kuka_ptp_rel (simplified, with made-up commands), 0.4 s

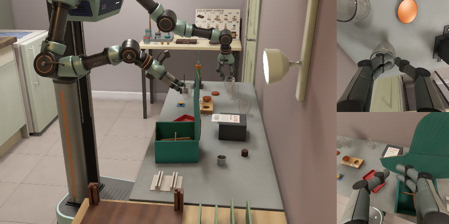R joints -14 23 123 38 -56 72, 498 -221 1042, 70 37 -62, 47 -88 0, 13, tips 0 -16 145, 12 15 146, -12 15 147. L joints 37 15 42 3 -76 -19, 587 431 875, 3 17 -98, -99 17 0, 2, tips 0 11 145, 12 -8 147, -12 -8 146. Torso joints 870. Base. Camera 862 -1544 1521, -27 88 -40, 96 29 -1

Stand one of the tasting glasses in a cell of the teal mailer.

R: PTP_REL {A1 -0.06, A2 0.04, A3 0.06, A4 0.00, A5 0.03, A6 0.03}
L: PTP_REL {A1 -1.45, A2 0.57, A3 5.84, A4 0.66, A5 -4.42, A6 0.11}
L: GRIP(0.0)
